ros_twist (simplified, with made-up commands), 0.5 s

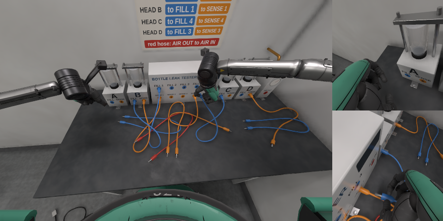R 512 -164 954, 25 34 -91, 5 -94 -34, 2, tips 18 34 106, 20 57 108, 7 46 62, -10 43 56, -22 42 51. L 462 292 978, 21 -16 -96, -58 -82 1, 14, tips 17 -27 107, 17 -67 108, 6 -44 74, -10 -40 66, -21 -39 59. Base. Head 0 47. Camera 109 0 1351, 63 0 -78, 0 -100 0

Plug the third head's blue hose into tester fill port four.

right_twist: {linear: {x: 0.028, y: 0.004, z: -0.001}, angular: {x: 0.00, y: -0.03, z: -0.09}}
right_gripper: {position: 0.000}
right_thumb: {thumb_x: 0.000, thumb_y: 0.000, thumb_z: 0.000}
right_index: {index_x: 0.000, index_y: 0.000, index_z: 0.000}
right_middle: {middle_x: 0.000, middle_y: 0.000, middle_z: 0.000}
right_ring: {ring_x: 0.000, ring_y: 0.000, ring_z: 0.000}
right_little: {little_x: 0.000, little_y: 0.000, little_z: 0.000}
left_twist: {linear: {x: 0.000, y: 0.000, z: 0.000}, angular: {x: 0.00, y: 0.00, z: 0.00}}
left_gripper: {position: 0.014}
left_thumb: {thumb_x: 0.000, thumb_y: 0.000, thumb_z: 0.000}
left_index: {index_x: 0.000, index_y: 0.000, index_z: 0.000}
left_middle: {middle_x: 0.000, middle_y: 0.000, middle_z: 0.000}
left_ring: {ring_x: 0.000, ring_y: 0.000, ring_z: 0.000}
left_little: {little_x: 0.000, little_y: 0.000, little_z: 0.000}
cmd_vel: {linear: {x: 0.000, y: 0.000}, angular: {z: 0.000}}
head: {pan: 0.00, tilt: 0.00}
